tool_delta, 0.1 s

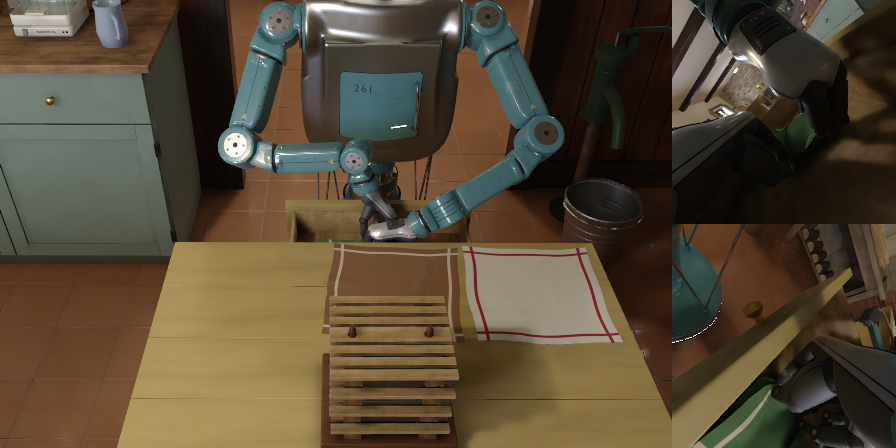R 84 1074 1278, -32 89 -32, 94 34 0, 0, tips 15 39 123, 17 54 123, 7 45 63. L 85 1073 1205, -33 93 -13, 94 33 0, 0, tips 16 -39 123, 17 -53 124, 7 -45 63. Base. Camera 1779, 0 62 78, 100 0 0

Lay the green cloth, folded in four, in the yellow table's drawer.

R500503500500500500500t502513495i502489495m500500500 L500502500501501500500t501485495i502514494m500500500
